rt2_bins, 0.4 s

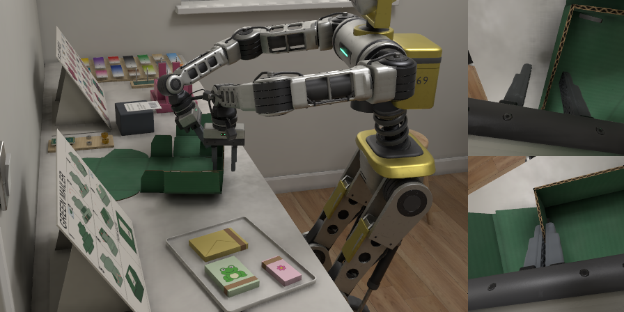R 469 -134 51, -50 5 -86, 8 100 0, 2. L 429 16 43, 0 0 -100, 100 -10 0, 40. Base. Camera 553 1552 792, -9 -90 -42, -100 9 1

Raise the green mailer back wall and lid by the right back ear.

0 128 128 128 128 128 128 255 128 128 128 128 128 128 255 128 128 128
